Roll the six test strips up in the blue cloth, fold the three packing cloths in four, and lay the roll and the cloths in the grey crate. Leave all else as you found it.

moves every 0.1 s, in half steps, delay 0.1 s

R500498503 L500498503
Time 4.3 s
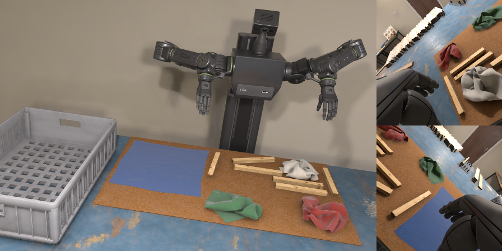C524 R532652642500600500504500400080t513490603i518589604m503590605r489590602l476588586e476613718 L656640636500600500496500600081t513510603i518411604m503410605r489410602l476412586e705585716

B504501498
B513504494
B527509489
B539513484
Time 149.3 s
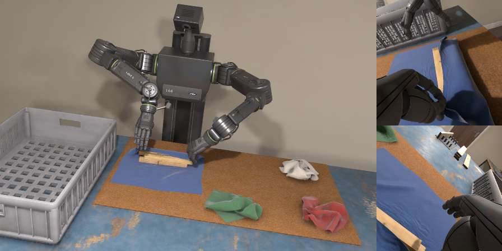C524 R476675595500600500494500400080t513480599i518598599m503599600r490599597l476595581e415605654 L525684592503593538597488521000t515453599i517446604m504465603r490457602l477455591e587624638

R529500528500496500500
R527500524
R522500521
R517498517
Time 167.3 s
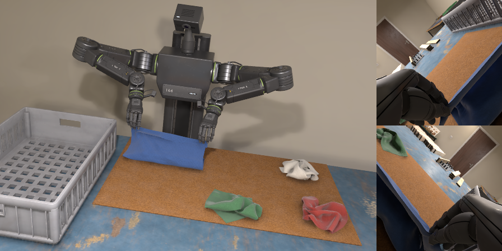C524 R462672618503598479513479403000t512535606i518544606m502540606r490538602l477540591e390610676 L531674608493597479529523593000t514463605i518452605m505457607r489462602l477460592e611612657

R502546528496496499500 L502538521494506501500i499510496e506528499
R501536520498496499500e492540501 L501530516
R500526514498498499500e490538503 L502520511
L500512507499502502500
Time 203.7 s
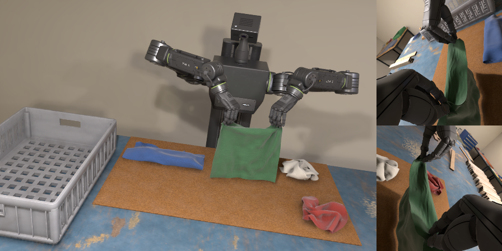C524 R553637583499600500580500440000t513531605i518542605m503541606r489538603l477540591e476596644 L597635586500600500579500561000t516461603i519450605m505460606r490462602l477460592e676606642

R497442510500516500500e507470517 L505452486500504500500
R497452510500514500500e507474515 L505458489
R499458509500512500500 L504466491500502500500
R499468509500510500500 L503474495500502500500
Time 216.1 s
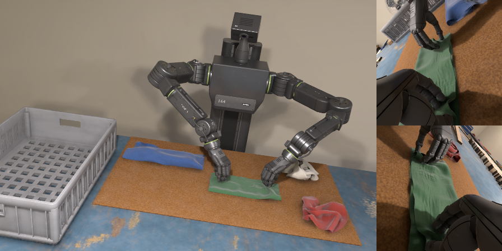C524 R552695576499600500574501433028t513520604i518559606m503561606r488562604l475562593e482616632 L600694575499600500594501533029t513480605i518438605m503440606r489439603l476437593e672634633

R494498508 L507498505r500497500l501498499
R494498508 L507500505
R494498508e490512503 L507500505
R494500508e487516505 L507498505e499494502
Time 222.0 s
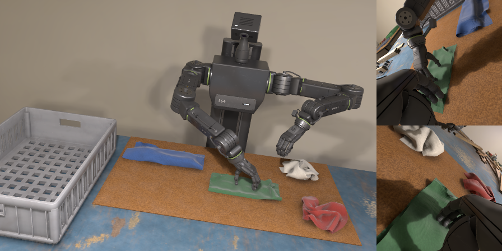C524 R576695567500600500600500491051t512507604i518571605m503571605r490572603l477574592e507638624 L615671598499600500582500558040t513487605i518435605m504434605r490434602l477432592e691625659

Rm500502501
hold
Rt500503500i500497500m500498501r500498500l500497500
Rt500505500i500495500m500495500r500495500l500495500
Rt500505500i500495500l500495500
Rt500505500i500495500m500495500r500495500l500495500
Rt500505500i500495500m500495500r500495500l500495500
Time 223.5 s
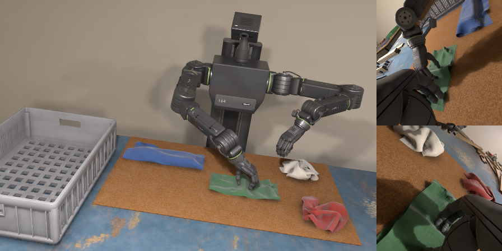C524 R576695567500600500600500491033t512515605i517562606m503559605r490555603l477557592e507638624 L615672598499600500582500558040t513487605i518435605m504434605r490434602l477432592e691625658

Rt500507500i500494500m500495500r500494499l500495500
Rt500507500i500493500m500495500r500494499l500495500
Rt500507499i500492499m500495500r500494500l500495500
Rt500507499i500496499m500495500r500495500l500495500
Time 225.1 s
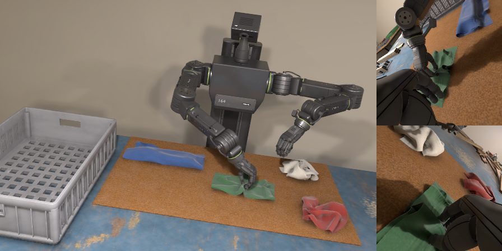C524 R576695567500600500600500491001t512533604i518549604m503544605r489543602l476544592e507638624 L615672598499600500582500558040t513487605i518435605m504434605r490434602l477432592e691625658

hold
R498496503t503524488i499492497m501492496
R498486503t503526487i499491497
R499474502
R499464502t503524488
R498460503i500490496
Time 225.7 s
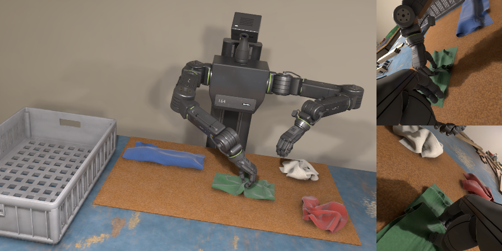C524 R576693567499600500600501491000t514536604i517550604m505545606r489543602l476544592e506637624 L615672598499600500582500558040t513487605i518435605m504434605r490434602l477432592e691625659

R498458503m499490495
R498462503
R499464502e500480500
R499470502e504480498
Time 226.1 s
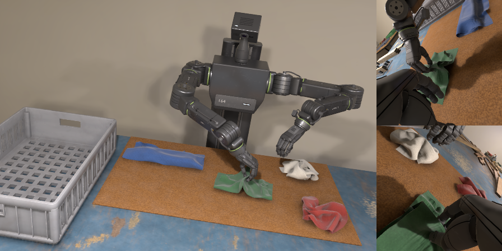C524 R576686567499600500600501491000t514537603i518550604m502545606r489543602l476544592e505633623 L615672598499600500582500558040t513487605i518435605m504434605r490434602l477432592e691625659

R498478503
R498484503
R498494503
hold
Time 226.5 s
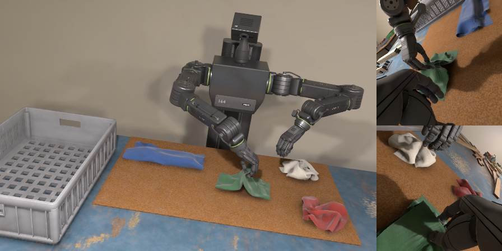C524 R576683567499600500600501491000t514537603i518550604m502545606r489543602l476544592e505630623 L615672598499600500582500558040t513487605i518435605m504434605r490434602l477432592e691625659

hold
hold
R498486503
R496472502
R497452500
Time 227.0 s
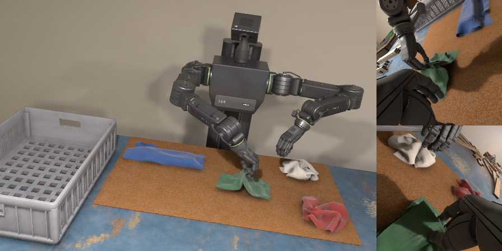C524 R576682567500600500600501491000t514537603i518550604m502545606r489543602l476544592e505630623 L615672598499600500582500558040t513487605i518435605m504434605r490434602l477432592e691625659

R496436499
R494426498
R491422499500502500500
R482424494500506500500e497458505
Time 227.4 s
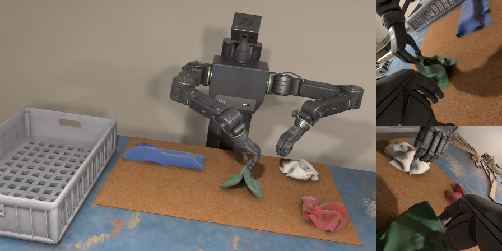C524 R575671567500600500600500491000t514537603i518550604m502545606r489543602l476544592e505626624 L615672598499600500582500558040t513487605i518435605m504434605r490434602l477432592e691625659

R471428492500512500500
R456440489500520500500
R445454488500526500500
R437470485500530500500
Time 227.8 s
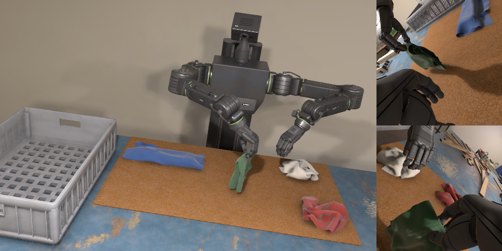C524 R570660565499600500598501482000t514537603i518550604m502545606r489543602l476544592e502619625 L615672598499600500582500558040t513487605i518435605m504434605r490434602l477432592e691625659

R436482484500532500500
R436490484500532500500
R434494485500532500500e458484517
R433496484498532499500
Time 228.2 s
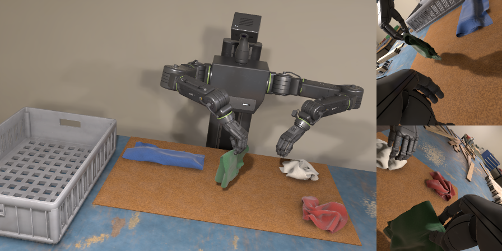C524 R559657562499600500593501464000t514537603i518550604m502545606r489543602l476544592e494616627 L615672598499600500582500558040t513487605i518435605m504434605r490434602l477432592e691625659

R433496484498532499500
R434496485500532500500
R436494484500532500500
R436494484500532500500
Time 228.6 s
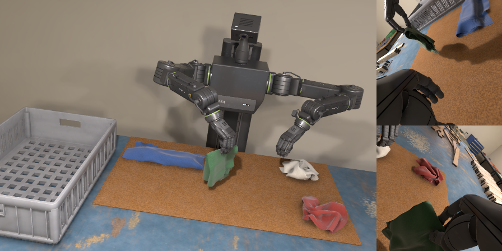C524 R548656559500600500585500447000t514538603i518551604m502545606r489543602l476544592e487613631 L615672598499600500582500558040t513487605i518435605m504434605r490434602l477432592e691625659

R436494484499532502500
R433496484499532502500
R434496485499532502500e477486515
R433496484500532500500e478486517
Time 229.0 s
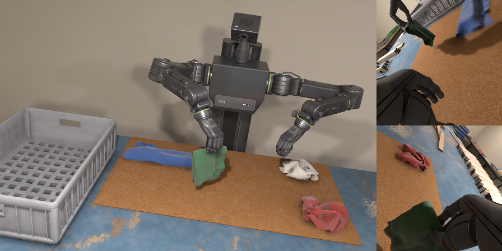C524 R537656556500600500573500432000t514538603i518551605m502545606r489543602l476544592e481612634 L615672598499600500582500558040t513487605i518435605m504434605r490434602l477432592e691625659

R433496484500532500500
R430498485500534500500
R427498485500534500500
R424498486500532500500
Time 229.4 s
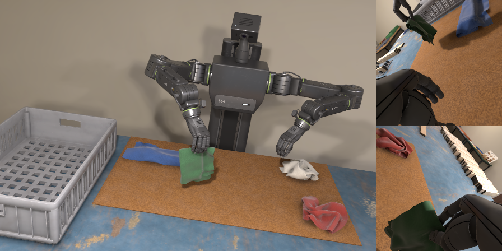C524 R525656553500600500558500419000t514538603i518551605m502545606r489543602l476544592e477610637 L615672598499600500582500558040t513487605i518435605m504434605r490434602l477432592e691625659

R424500486499532502500
R423502487499532502500e485498511
R423502487499532502500e487494511
R423502487500530500500e490494510
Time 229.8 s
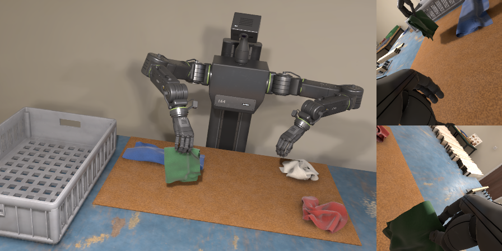C524 R512656550500600500542500409000t514538603i518551605m502545606r489543602l476544592e474609639 L615672598499600500582500558040t513487605i518435605m504434605r490434602l477432592e691625659

R422502486500530500500
R423502487500530500500
R423502487499532502500
R423502487499532502500
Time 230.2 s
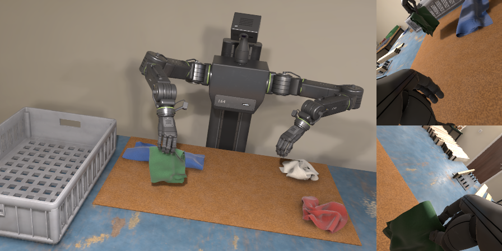C524 R499656547500600501525501403000t514538603i518551605m502545606r489543602l476544592e471609641 L615672598499600500582500558040t513487605i518435605m504434605r490434602l477432592e691625659

R423502487499532502500
R426502487500530500500
R430502488500528500500
R439500489500524500500
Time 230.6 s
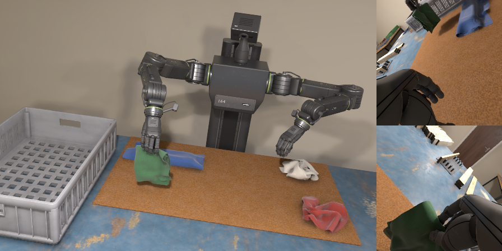C524 R486657544500600500506500400000t514538603i518551605m502545606r489543602l476544592e470610641 L614672598499600500582500558040t513487605i518435605m504434605r490434602l477432592e691625659

R449500493499520502500
R462500495499516502500
R472500498499512502500e508498496
R486500500
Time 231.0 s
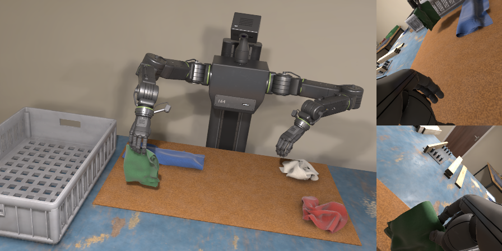C524 R477657543500600500494500400000t514538603i518551605m502545606r489543602l476544592e471611641 L614672598500600500582500558040t513487605i518435605m504434605r490434602l477432592e691625659

hold
hold
hold
hold
hold
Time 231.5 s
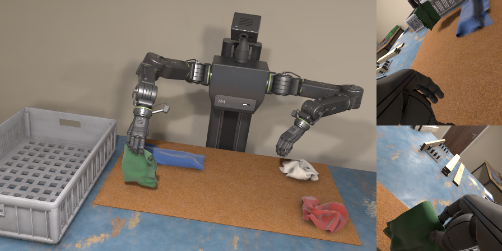C524 R476658542499600500493500400000t514538603i518551605m502545606r489543602l476544592e471610641 L615672598500600500582500558040t513487605i518435605m504434605r490434602l477432592e691625659

hold
R499506502500492500500
R499514504498484499500
R500526507498474499500
R500534514498468499500
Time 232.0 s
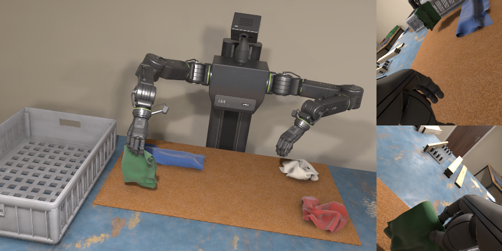C524 R476659543499600500498500400000t515538603i518551605m502545606r489543602l476544592e471611641 L615672598499600500582500558040t513487605i518435605m504434605r490434602l477432592e691625659

R500538524497470500500
R502538536496478499500
R503536544494486498500
R504534547492492497500
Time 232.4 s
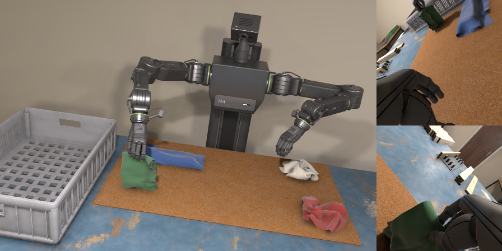C524 R476666546499600498514498401000t515538603i518551605m502545606r489543602l476544592e466616644 L614672598499600500582500558040t513487605i518435605m504434605r490434602l477432592e691625659

R503534548492494497500
R504534547492496497500e465502539
R504534547491496499500
R503534544491498499500
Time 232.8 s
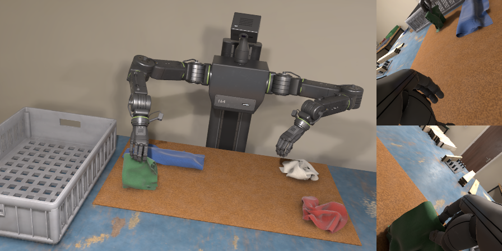C524 R477672554501600493518493402000t515538603i518551605m502545606r489543602l476544592e458617651 L614672598499600500582500558040t513487605i518435605m504434605r490434602l477432592e691625659

R503536544491500499500
R503538544491500496500
R503538544491500496500e471530538
R503538544490500497500
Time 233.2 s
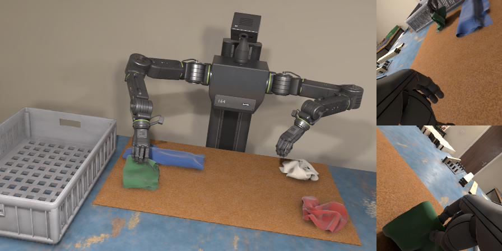C524 R477678561502599487518487402000t515538603i518551605m502545606r489543602l476544592e453618658 L614672598499600500582500558040t513487605i518435605m504434605r490434602l477432592e691625659

R503536544491500499500
R503536544491500499500
R503538544491498499500
R503538544490498497500
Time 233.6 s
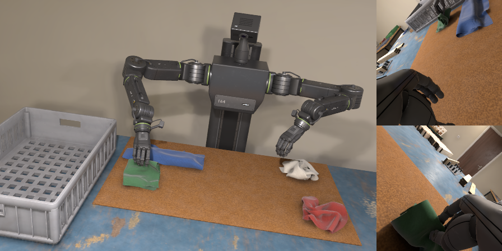C524 R478685568503598482518482403000t515538603i518551605m502545606r489543602l476544592e448623665 L614672598500600500582500558040t513487605i518435605m504434605r490434602l477432592e691625659

R504536542490500497500
R503532537492500497500
R504524530494500498500
R502518521
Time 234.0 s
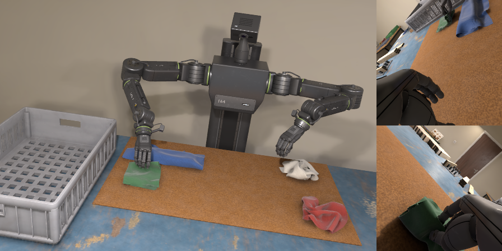C524 R478691574504597476518476405000t515538603i518551605m502545606r489543602l476544592e445627671 L614672598500600500582500558040t513487605i518435605m504434605r490434602l477432592e691625659

R502510514
R501504508498500499500
hold
hold
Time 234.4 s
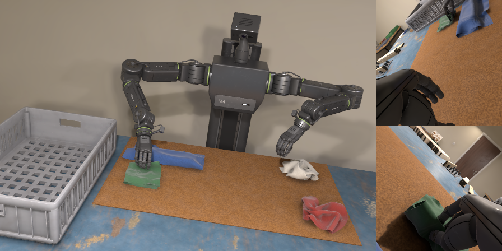C524 R478693576504597475518474405000t515538603i518551605m502545606r489543602l476544592e444629674 L614672598500600500582500558040t513487605i518435605m504434605r490434602l477432592e691625658

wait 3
R500498503t501517491i499490496m502493496r500502500l500502500
R498498506t499501498i500500499m501504499r499511501l499508501
R499496509t498482502i500511501m501515500r500520501l499516501
R499496509t498475502i500514501m501518500r501516500l500518500 L500498503
